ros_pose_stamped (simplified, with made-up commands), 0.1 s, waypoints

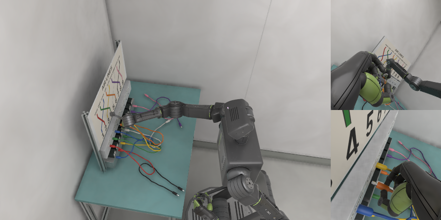R 657 -313 165, 35 1 -94, -24 -97 -10, 3, tips 19 32 107, 19 56 109, 7 46 61, -11 44 55, -22 42 50. L 210 181 249, 8 -99 9, -87 -11 -49, 17, tips 17 -25 106, 17 -69 108, 6 -44 75, -10 -40 66, -21 -39 59. Base. Camera 370 875 1746, 1 -64 -77, -100 0 -2
right_pose: {position: {x: 0.6568, y: -0.3127, z: 0.1654}, orientation: {x: -0.976, y: 0.129, z: -0.174, w: 0.026}}
right_gripper: {position: 0.0034}
right_thumb: {thumb_x: 0.0194, thumb_y: 0.0324, thumb_z: 0.1074}
right_index: {index_x: 0.0188, index_y: 0.0556, index_z: 0.1086}
right_middle: {middle_x: 0.0068, middle_y: 0.0459, middle_z: 0.0612}
right_ring: {ring_x: -0.0106, ring_y: 0.0436, ring_z: 0.0547}
right_little: {little_x: -0.0225, little_y: 0.0423, little_z: 0.0499}
left_pose: {position: {x: 0.2104, y: 0.1810, z: 0.2491}, orientation: {x: 0.365, y: -0.568, z: 0.650, w: 0.348}}
left_gripper: {position: 0.0168}
left_thumb: {thumb_x: 0.0167, thumb_y: -0.0245, thumb_z: 0.1060}
left_index: {index_x: 0.0170, index_y: -0.0690, index_z: 0.1078}
left_middle: {middle_x: 0.0064, middle_y: -0.0438, middle_z: 0.0745}
left_ring: {ring_x: -0.0098, ring_y: -0.0401, ring_z: 0.0658}
left_little: {little_x: -0.0214, little_y: -0.0391, little_z: 0.0593}
base: {forward: 0.0000, left: 0.0000, turn_left: 0.000}

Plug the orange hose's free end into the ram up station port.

right_pose: {position: {x: 0.6607, y: -0.3107, z: 0.1614}, orientation: {x: -0.976, y: 0.129, z: -0.174, w: 0.026}}
right_gripper: {position: 0.0000}
right_thumb: {thumb_x: 0.0194, thumb_y: 0.0423, thumb_z: 0.1017}
right_index: {index_x: 0.0216, index_y: 0.0408, index_z: 0.0994}
right_middle: {middle_x: 0.0068, middle_y: 0.0456, middle_z: 0.0613}
right_ring: {ring_x: -0.0099, ring_y: 0.0438, ring_z: 0.0553}
right_little: {little_x: -0.0215, little_y: 0.0423, little_z: 0.0509}
left_pose: {position: {x: 0.2101, y: 0.1808, z: 0.2492}, orientation: {x: 0.364, y: -0.567, z: 0.652, w: 0.349}}
left_gripper: {position: 0.0170}
left_thumb: {thumb_x: 0.0166, thumb_y: -0.0244, thumb_z: 0.1061}
left_index: {index_x: 0.0166, index_y: -0.0690, index_z: 0.1078}
left_middle: {middle_x: 0.0064, middle_y: -0.0439, middle_z: 0.0748}
left_little: {little_x: -0.0209, little_y: -0.0390, little_z: 0.0587}
base: {forward: 0.0001, left: -0.0008, turn_left: 0.000}
